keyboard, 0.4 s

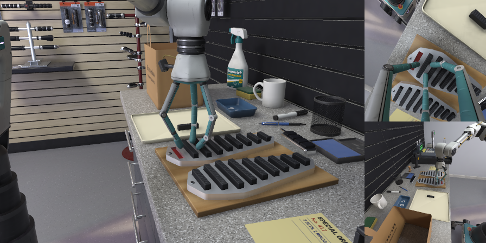R 16 277 648, -1 100 0, 94 1 34, 32, tips 0 -24 200, 19 12 200, -18 12 200. Base. Camera 323, 0 33 94, 100 1 0

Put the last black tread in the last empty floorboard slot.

> r6 w41 q18 x2 thumb 0 1 0 index -1 -1 0 middle 0 -1 0
